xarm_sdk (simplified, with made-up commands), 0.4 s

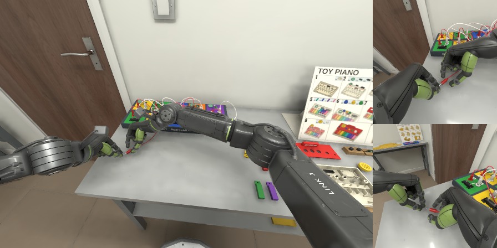R 423 258 35, -50 37 -78, 63 77 -4, 11, tips 15 29 124, 15 66 126, 7 44 74, -9 40 66, -22 39 59. L 391 290 36, 21 -35 -91, -85 -53 0, 0, tips 15 -41 124, 17 -52 126, 6 -44 68, -10 -41 61, -21 -40 55. Base. Head 6 42. Camera 104 11 466, 74 7 -67, 10 -100 0
right.set_servo_cartesian([423.3, 258.0, 35.3, -177.1, -38.7, 139.0])
right.set_gripper_position(97)
right.move_thumb(15.2, 29.0, 124.0)
right.move_index(15.1, 66.0, 126.3)
right.move_middle(6.6, 43.9, 74.3)
right.move_ring(-9.5, 40.4, 65.9)
right.move_little(-21.7, 39.2, 59.2)
left.set_servo_cartesian([391.1, 289.6, 36.4, 179.7, -24.4, -58.1])
left.set_gripper_position(0)
left.move_thumb(14.9, -41.0, 124.1)
left.move_index(17.0, -52.4, 125.7)
left.move_middle(6.1, -43.6, 68.2)
left.move_ring(-9.8, -41.1, 60.5)
left.move_little(-21.4, -39.9, 54.7)
base.move(0.0, 0.0, 0.0)
head.move(5.7, 42.0)

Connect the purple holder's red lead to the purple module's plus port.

right.set_servo_cartesian([424.0, 256.5, 35.7, -177.1, -38.7, 139.0])
right.set_gripper_position(98)
right.move_thumb(15.4, 29.0, 124.0)
right.move_index(15.8, 66.0, 126.3)
right.move_ring(-9.5, 40.5, 65.7)
right.move_little(-21.6, 39.1, 59.2)
left.set_servo_cartesian([392.1, 287.7, 37.1, 179.7, -24.4, -58.2])
left.move_thumb(15.0, -45.4, 122.5)
left.move_index(17.0, -49.4, 124.8)
left.move_middle(6.1, -43.6, 68.4)
left.move_ring(-10.0, -41.6, 61.1)
left.move_little(-21.2, -40.1, 55.0)
